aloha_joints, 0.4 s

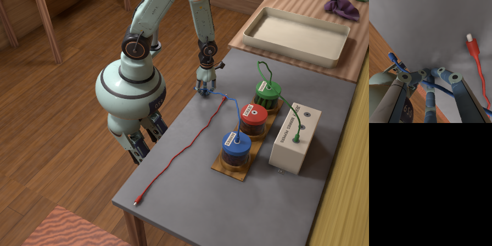R joints -24 17 144 -15 12 97, 247 119 17, 0 0 -100, 53 -85 0, 6, tips 0 -9 147, 8 5 147, -12 7 147. Torso joints 277. Base. Camera 775 -1044 1106, -34 61 -71, 88 48 0
[-0.415, 0.296, 2.514, -0.268, 0.211, 1.685, 0.04, 0.000, -0.009, 0.147, 0.008, 0.005, 0.147, -0.012, 0.007, 0.147, 0.277, 0.000, 0.000, 0.000]

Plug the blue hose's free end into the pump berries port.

[-0.414, 0.296, 2.514, -0.268, 0.210, 1.684, 0.00, 0.000, -0.005, 0.147, 0.004, 0.002, 0.146, -0.005, 0.003, 0.147, 0.277, 0.000, 0.000, 0.000]
